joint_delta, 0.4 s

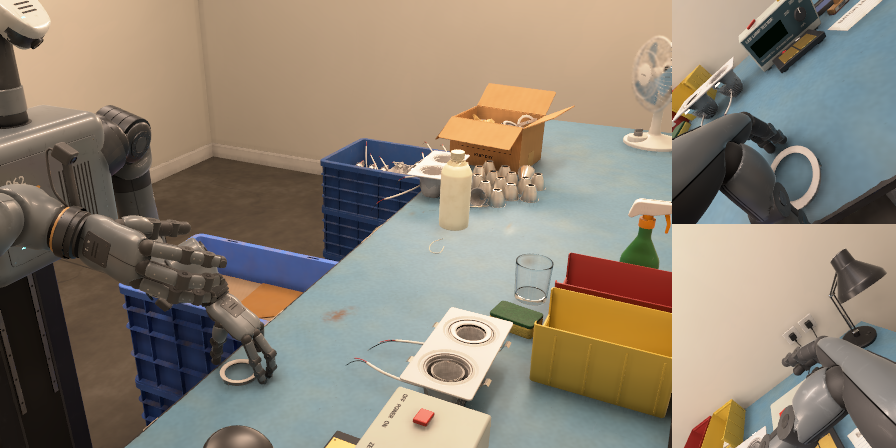R joints 22 50 6 129 -129 65 -79, 548 -122 403, 47 83 -31, 85 -51 -9, 96, tips 17 -13 122, 29 106 124, 6 107 125, -18 107 121. L joints -16 19 -40 130 -20 -77 41, 402 121 16, 0 1 -100, -100 -3 -1, 96, tips 17 9 123, 29 -103 124, 6 -103 125, -13 -40 67. Torso joints 605. Camera 1068 -691 770, -44 80 -41, 88 48 -2

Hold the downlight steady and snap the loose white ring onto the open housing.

L501497496495492495504476t500485500i499513500m500512500r500500500
